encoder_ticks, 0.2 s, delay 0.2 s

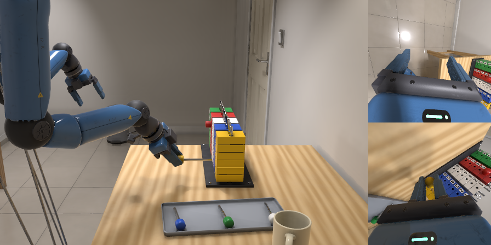R joints -19 -12 102 -11 -51 64, 484 -110 84, 64 7 -77, 49 74 47, 23. L joints 43 -7 120 16 -89 -168, 404 432 184, 47 6 -88, 71 -63 33, 94. Torso joints 792. Base. Camera -96 -1046 529, 52 80 -28, 84 -54 0
1831,1911,3207,1926,1464,2775,23,2534,1966,3412,2228,1036,141,94,792,0,0,2048

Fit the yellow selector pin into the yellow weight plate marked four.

1838,1913,3202,1929,1472,2767,14,2534,1965,3413,2228,1036,141,94,792,0,0,2048
